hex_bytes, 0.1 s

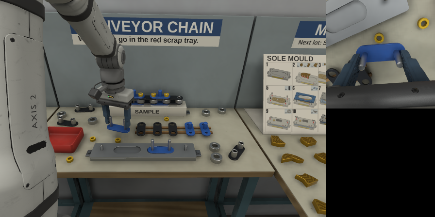R -146 382 569, 0 100 1, -96 -1 30, 63. Camera 457, 1 50 87, 100 -2 0

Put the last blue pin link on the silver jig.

8D375781D8067F26FC765
